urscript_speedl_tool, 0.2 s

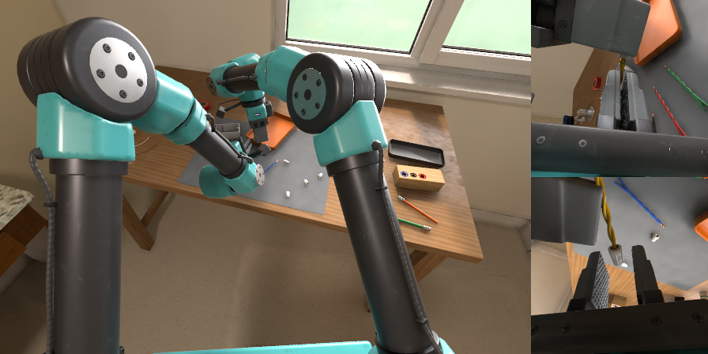R -14 534 635, 19 96 -22, -16 25 95, 28. L -64 546 606, 26 22 94, 28 92 -29, 4. Camera 696, 0 75 66, 100 0 0

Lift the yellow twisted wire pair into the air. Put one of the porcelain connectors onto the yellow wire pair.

speedl(in_tool([-0.005, 0.000, 0.011, -0.01, 0.72, -0.01]), a=5) # right
rq_move(180) # right
speedl(in_tool([0.001, 0.000, 0.000, 0.00, 0.00, 0.00]), a=5) # left
rq_move(255) # left
